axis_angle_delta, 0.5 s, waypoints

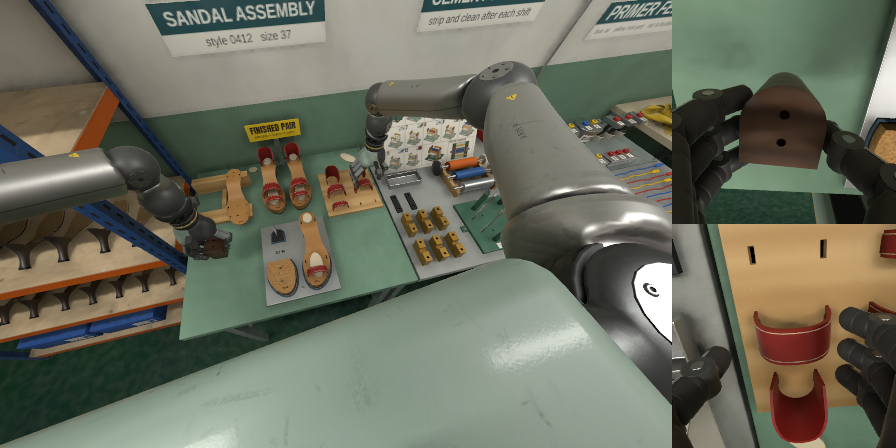R 644 -331 79, 0 2 -100, 10 99 2, 75, tips 0 -48 145, 23 46 147, 0 46 146, -23 45 147. L 505 216 120, 0 1 -100, -11 -99 -1, 45, tips 0 31 145, 23 -30 147, 0 -32 147, -23 -27 146. Base. Head -19 58. Camera 122 -23 710, 50 -17 -85, -33 -94 0

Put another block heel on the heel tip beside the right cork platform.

right position: 0.0 0.0 0.0; rotation: -0.97 -0.23 -0.01 0.1; gripper: 7.5; thumb: 0.0 0.0 0.1; index: 0.0 0.0 0.0; middle: 0.0 0.0 0.0; ring: 0.0 0.0 0.0
left position: 1.8 -10.6 4.3; rotation: -0.04 0.11 0.99 0.7; gripper: 3.1; thumb: 0.0 -0.5 -0.1; index: 0.0 0.3 -0.1; middle: 0.0 0.6 -0.1; ring: 0.0 0.0 0.1
base: 0.0 0.0 0.0
